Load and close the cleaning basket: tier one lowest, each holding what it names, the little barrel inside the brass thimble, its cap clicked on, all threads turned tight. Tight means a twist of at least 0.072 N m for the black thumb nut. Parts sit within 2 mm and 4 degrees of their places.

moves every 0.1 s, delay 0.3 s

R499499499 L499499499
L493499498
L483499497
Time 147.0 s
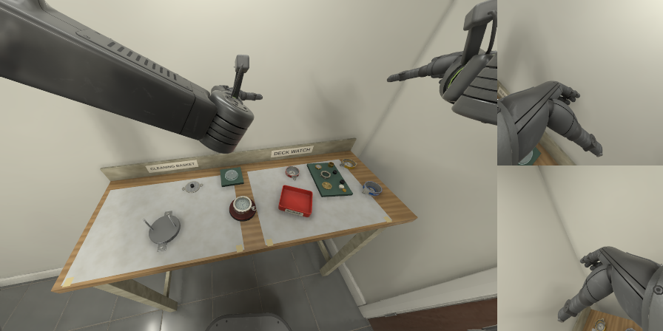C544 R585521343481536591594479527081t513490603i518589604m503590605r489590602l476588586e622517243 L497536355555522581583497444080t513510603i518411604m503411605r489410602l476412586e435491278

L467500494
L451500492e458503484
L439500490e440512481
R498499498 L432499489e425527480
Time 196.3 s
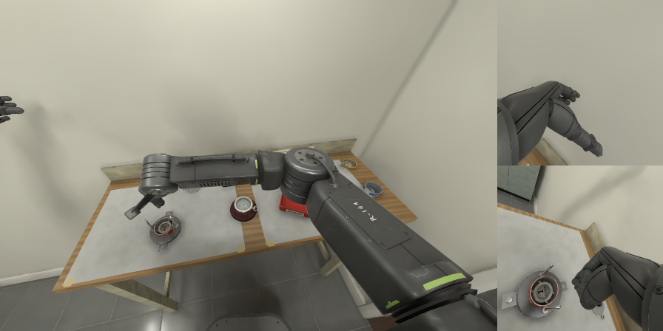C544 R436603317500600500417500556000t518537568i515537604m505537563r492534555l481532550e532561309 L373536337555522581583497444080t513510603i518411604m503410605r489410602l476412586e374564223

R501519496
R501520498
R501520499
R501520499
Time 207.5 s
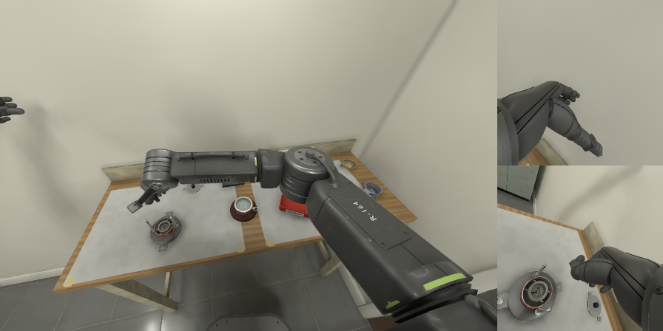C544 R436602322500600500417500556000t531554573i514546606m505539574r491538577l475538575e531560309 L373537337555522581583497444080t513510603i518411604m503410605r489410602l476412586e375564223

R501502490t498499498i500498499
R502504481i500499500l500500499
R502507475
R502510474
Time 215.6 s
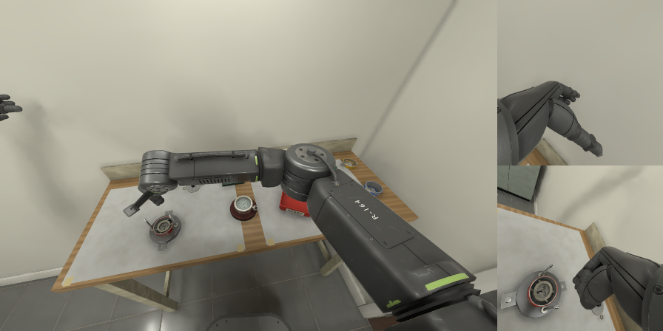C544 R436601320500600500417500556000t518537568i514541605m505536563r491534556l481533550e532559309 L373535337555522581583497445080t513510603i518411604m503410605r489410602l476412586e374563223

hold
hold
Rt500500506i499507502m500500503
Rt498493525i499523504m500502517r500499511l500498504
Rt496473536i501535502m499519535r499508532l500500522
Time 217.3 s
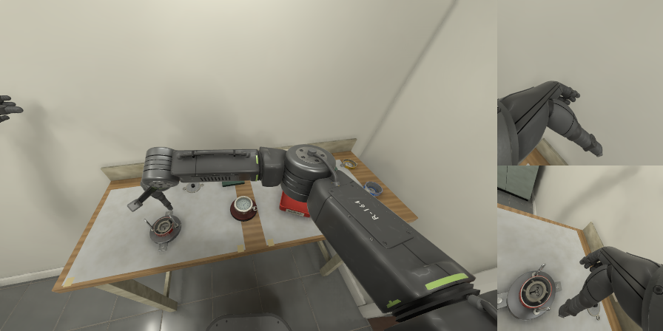C544 R437601322499600501418499557078t513494604i517585605m503585605r489586602l476584588e532559309 L373536337555522581583497444080t513510603i518411604m503410605r489410602l476412586e375564223

R566487519513508514500t500498500l501499500
R569492520515509514500t500496499i500501499e577514495
R570496520517509514500i501502499e576516488
R570498520517510513500i501504499
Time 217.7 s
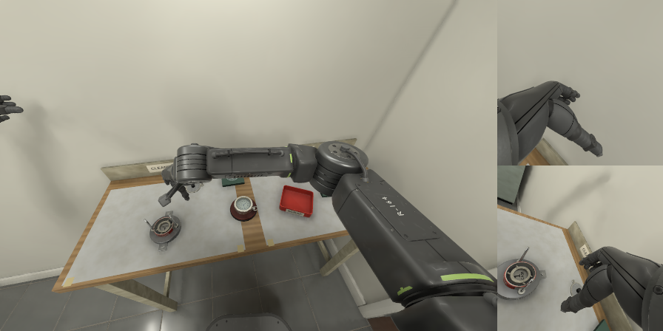C544 R452595328488599511423484561072t513499605i517583606m503584605r489584602l477583588e548559312 L373536337555522581583497444080t513510603i518411604m503410605r489410602l476412586e374564223

R570500520517511511500i500502499
R570500520516512509500i500504499
R569501521515512507500i500503499e558517467
R569501522511513504500i500503499e553508467
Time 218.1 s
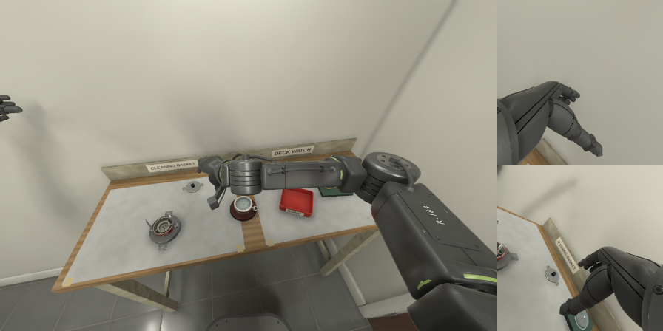C544 R474593335475591531434460564074t513496604i518581607m503583605r489583602l477583588e574564309 L373536337555522581583497444080t513510603i518411604m503410605r489410602l476412586e374564223

R568501522507513501500i500502499e547498469
R568500522503514498500i500502499e542492471
R568500523501514497500i500502499e538490471
R568499523501514497500i500504499e534489471
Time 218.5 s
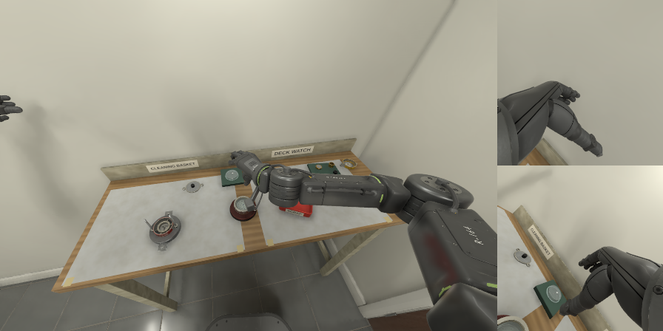C544 R497593343474583549447445564074t513496604i517581607m503583605r489583602l477583588e595571299 L373536337555522581583497444080t513510603i518411604m503410605r489410602l476412586e374564223

R568500523501514498500i500503499e530489471
R567499523501514498500i500504498
R567499523501514498500i500502499
R567499523501514498500
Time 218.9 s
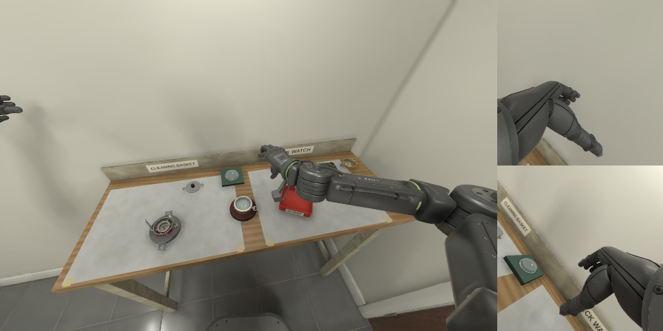C544 R519593352484583554456445571074t513496604i517581607m503583605r489583602l477583588e608568289 L373536337555522581583497444080t513510603i518411604m503410605r489410602l476412586e374564223

R568499523501514498500i500502499
R568500523501514498500i500504498
R568499523501514498500i500503499e513492480
R567500523500513499500i501504498e511491483
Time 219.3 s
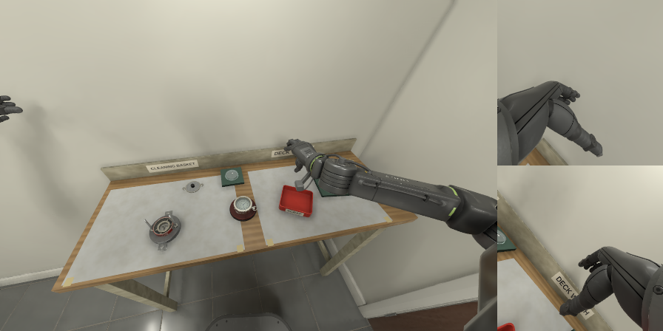C544 R542593360494582556467445577073t513496604i517580607m503583605r489583602l477583588e617564279 L373536337555522581583497444080t513510603i518411604m503410605r489410602l476412586e374564223

R567499523498513499500i501503499e509490486
R568500524493513500500i501504498e506488492
R568499525489513501500i500503499
R567502525484512503500i500504498
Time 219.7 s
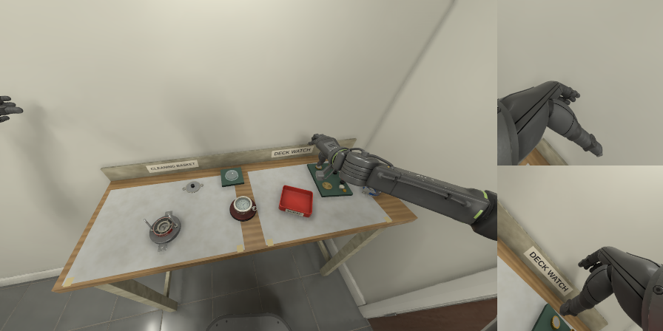C544 R565593368504582557478445581073t513496604i517580607m503583605r489583602l477583588e622562272 L373536337555522581583497444080t513510603i518411604m503410605r489410602l476412586e374564223

R566505525481511504500i500503499
R565510525480511505500i500504498
R564514525479510506500i500503499
R562521524479510507500i500504498
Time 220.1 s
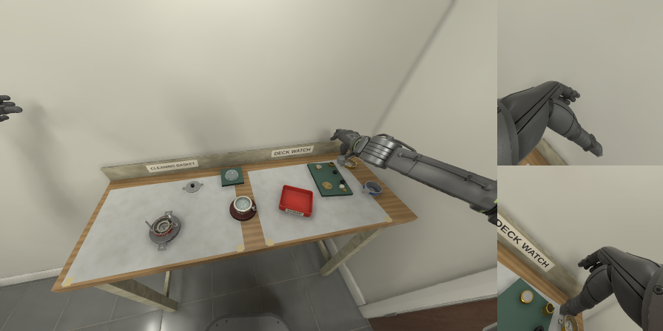C544 R587594376510589544491457590073t513496604i518579607m503583605r489583602l477583588e623558270 L373536337555522581583497444080t513510603i518411604m503410605r489410602l476412586e374564223

R560527523480509507500i500503499
R553534520482508507500i500505498
R545536517485507506500i500503499
R533532512489505504500i500505498
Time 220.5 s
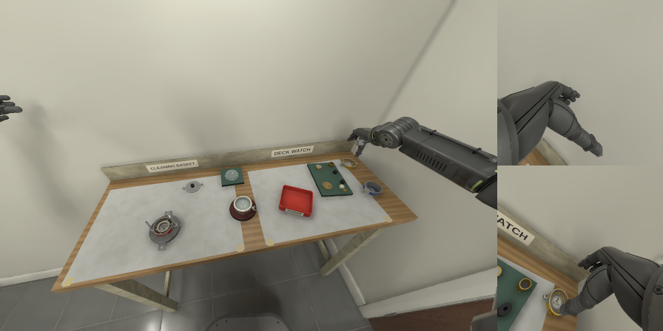C544 R609599384507598520504480598073t513496604i517579607m503583605r489583602l477583588e619556277 L373536337555522581583497445080t513510603i518411604m503410605r489410602l476412586e374564223

R521524507493503502500i500503499
R510515503496502501500i500504498
Ri500503499
Ri500504498
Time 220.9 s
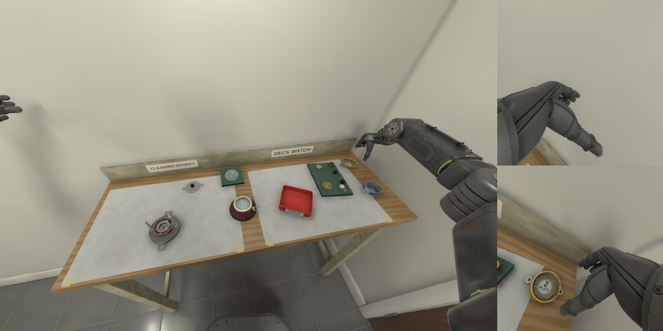C544 R623610389500600503512497599073t513496604i517580607m503583605r489583602l477583588e608559291 L373536337555522581583497445080t513510603i518411604m503410605r489410602l476412586e374564223

Ri500503499
Ri501504498
Ri501503499
Ri501504498
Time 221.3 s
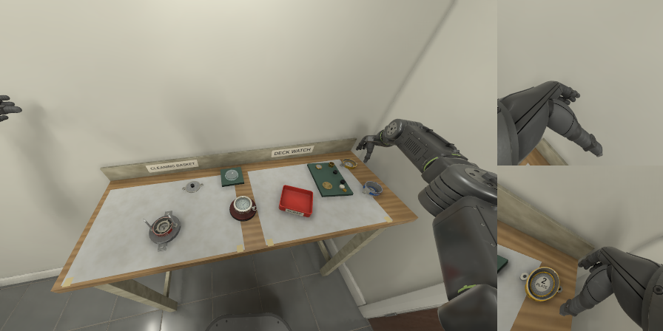C544 R625613390500600500514500599073t513496604i517579607m503583605r489583602l477583588e602561296 L373536337555522581583497444080t513510603i518411604m503410605r489410602l476412586e374564223

Ri500503499
Ri500505498
Ri500503499
Ri500505498
Ri500503499
Ri500504498
Ri500503499
R499499498i500504498
Ri500503499
Ri500504498
Ri500503499
Ri500505498
Ri500503499
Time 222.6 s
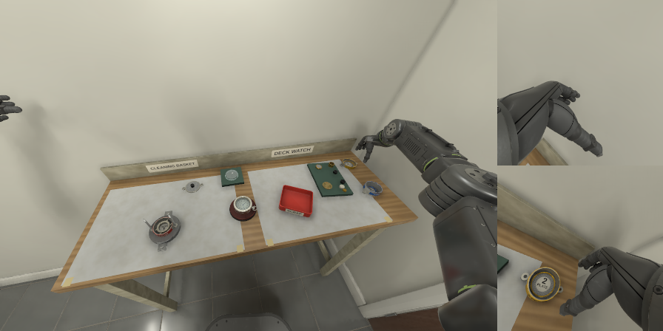C544 R625613390500600500514500599073t513496604i517579607m503583605r489583602l477583588e602561296 L373536337555522581583497444080t513510603i518411604m503410605r489410602l476412586e374564223

Ri500505498
R496500497i500503499
R488503495i501504498
R480508493i501503499
R474512492i501504498
R475515492i500503499e509500492
R481516493i500504498e505501496
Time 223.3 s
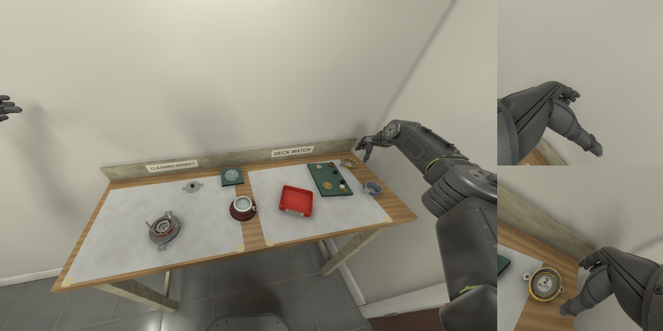C544 R624613389500600500514500599073t513496604i517579607m503583605r489583602l477583588e604561294 L373536337555522581583497444080t513510603i518411604m503410605r489410602l476412586e374564223

R489516495i500503499
R496516497i500504498
R499513498500500500500i500503499
R500508499i500505498
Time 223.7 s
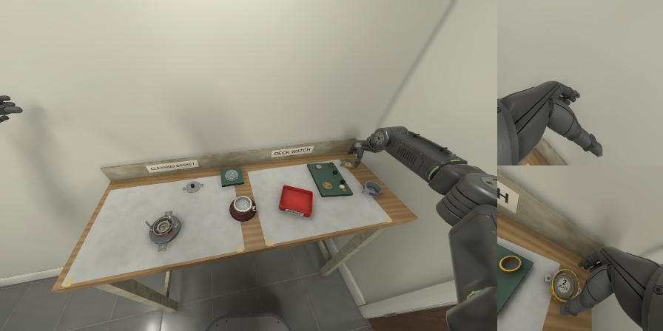C544 R616619387500600500514500599073t513496604i518579607m503583605r489583602l477583588e608562291 L373536337555522581583497444080t513510603i518411604m503410605r489410602l476412586e374564223

Ri500503499
Ri500505498
Ri500503499
Ri500504498
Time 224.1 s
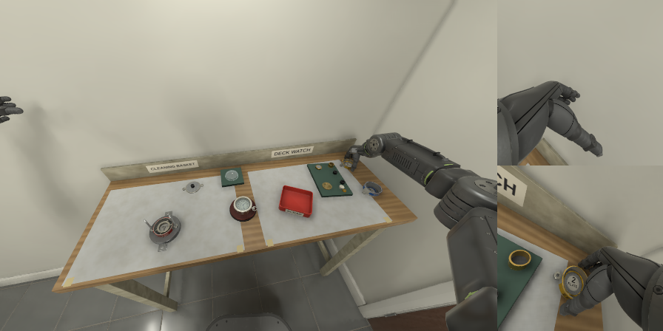C544 R614624387500600500514500599073t513496604i517579607m503583605r489583602l477583588e607564291 L373536337555522581583497444080t513510603i518411604m503410605r489410602l476412586e374564223

Rt500504500i500505498m500497500r500497500l500488504
Rt500510500i500500498m500492500r500492500
Rt500513500i500496498m500488500r500488500
Rt500507500m500488500r500489500l500496501
Rt500505500i500492499m500495500r500495500
Rt500501500i500495500m500501500r500497500
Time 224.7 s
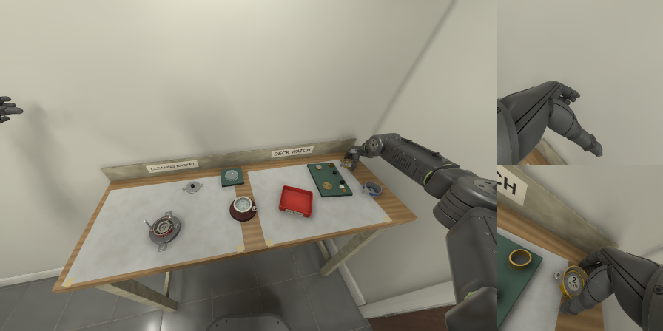C544 R614624387500600500514500599069t513500604i517581607m503581605r489580602l477575591e607564291 L373536337555522581583497444080t513510603i518411604m503410605r489410602l476412586e374564223

Rt500501500i500494500m500501500
Rt500506500i500498500m500498500r500497500l500498500
Rt500512499i500495500m500496499
Rt501518499i500493500m500495499
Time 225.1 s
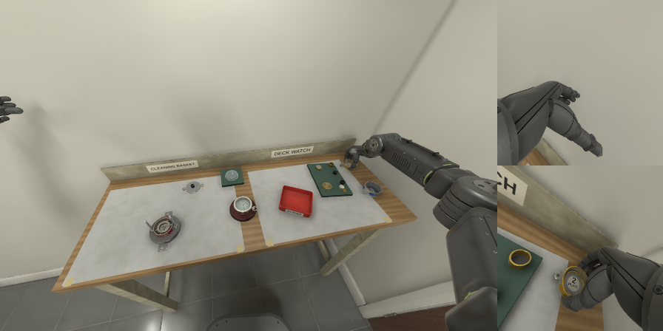C544 R614624387500600500514500599055t513506604i517573605m503573605r489571602l477571592e607564291 L373536337555522581583497444080t513510603i518411604m503410605r489410602l476412586e374564223

hold
Ri500491500m500493500r500498500l500499500
Ri500490500
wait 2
R500491499
R500480499
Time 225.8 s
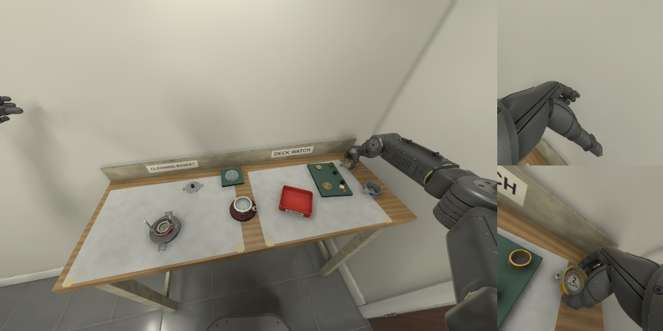C544 R614624387500600500514500599052t513508605i518572605m503573606r489567602l477568592e607564291 L373536337555522581583497444080t513510603i518411604m503410605r489410602l476412586e374564223

R500463499
R500450498
R500443498
R500444498
R501456499
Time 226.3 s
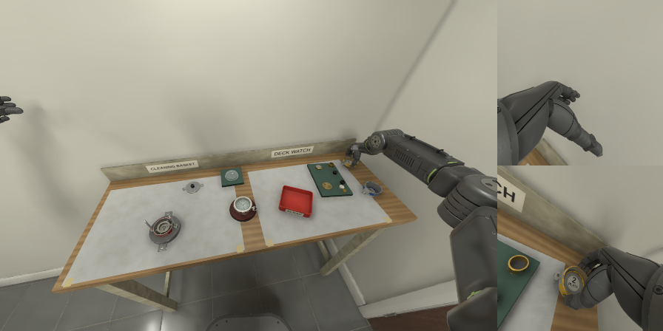C544 R614619387500600500514500599052t513508605i518572605m503572606r489567602l477568592e608562290 L373536337555522581583497444080t513510603i518411604m503410605r489410602l476412586e374564223

R500469499
R500483499
hold
hold
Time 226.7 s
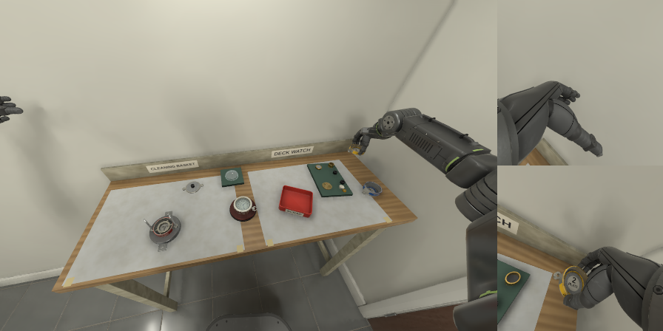C544 R614601387500600500514500599052t513508605i518572605m503572606r489567602l477568592e610555289 L373536337555522581583497444080t513510603i518411604m503410605r489410602l476412586e374564223

hold
hold
B499504500
B498515500
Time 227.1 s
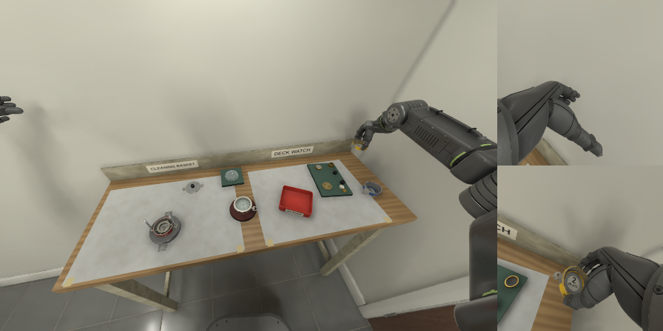C544 R614597387500600500514500599052t513508605i518572605m503572606r489567602l477568592e610553289 L373536337555522581583497444080t513510603i518411604m503410605r489410602l476412586e374564223

B496531500
B494545500
B493553500
B493553500
B493546500
